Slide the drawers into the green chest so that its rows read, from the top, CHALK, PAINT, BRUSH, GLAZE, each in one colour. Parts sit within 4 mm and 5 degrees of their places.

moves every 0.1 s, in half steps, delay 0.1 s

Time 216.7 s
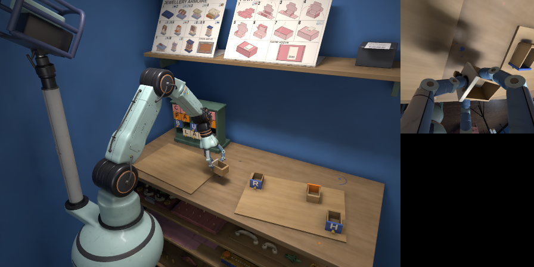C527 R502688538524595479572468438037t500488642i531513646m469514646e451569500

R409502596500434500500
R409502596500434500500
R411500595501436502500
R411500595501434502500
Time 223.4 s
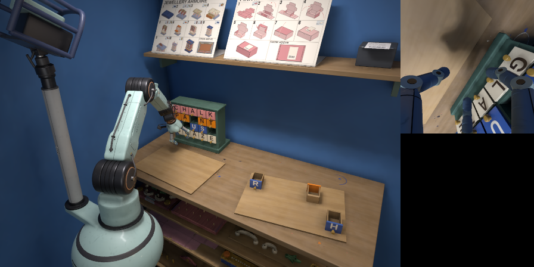C527 R464690603522593531555463575071t500457647i538523647m462522646e437578516

R587496405497494500500
R588494407497496500500
R588494407497496500500
R588494407497494502500
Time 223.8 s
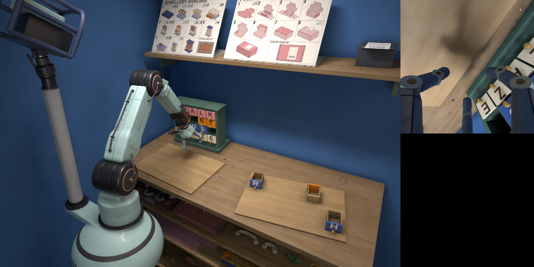C527 R482689583520593530552464578071t500457647i538522647m462522646e446571505

R591496407497494502500
R591496407497494500500
R589496405497494500500
R591494404497496500500
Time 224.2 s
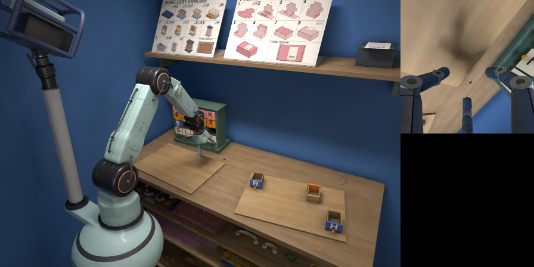C527 R501688562518594530549465580071t500457647i538522647m462522646e455567495

R589494405497496500500
R589496405497494500500
R588496407497494500500
R588496407497494500500
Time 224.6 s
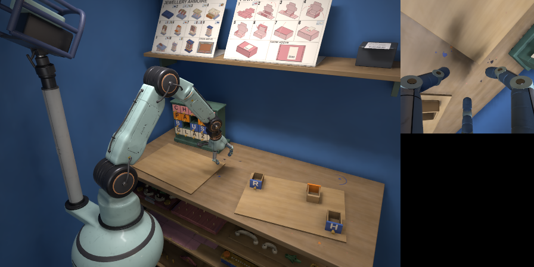C527 R521687542516594530546466582071t500457647i538522647m462522646e464567485

R589496405496494501500
R588498407496494501500
R587500409497494500500
R581506414
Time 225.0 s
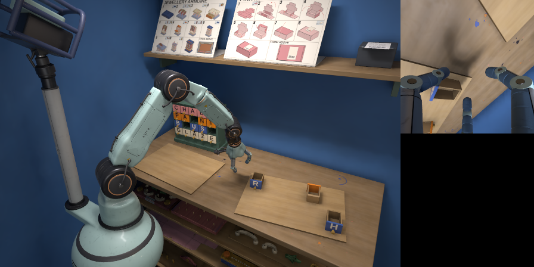C527 R540686521514595529542468585071t500457647i538522647m462522646e474570476

R571514424497498500500
R547520449497498500500
R522522476
R507516493
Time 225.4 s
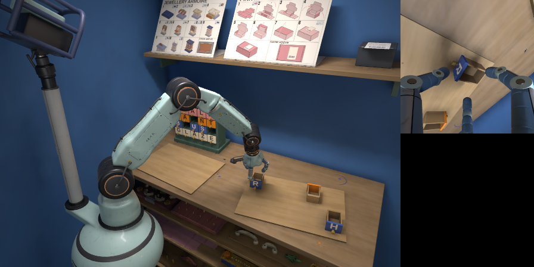C527 R553689507513595528540469586071t500457647i538522647m462522646e481575471

hold
hold
hold
R500518503500498500500
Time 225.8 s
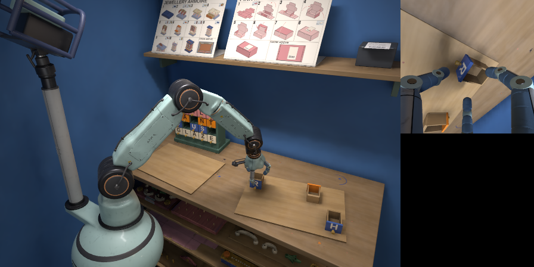C527 R553691507513595528540469586071t500457647i538522647m462522646e481575471

R500538503
R501548502
R500548500
R499538498
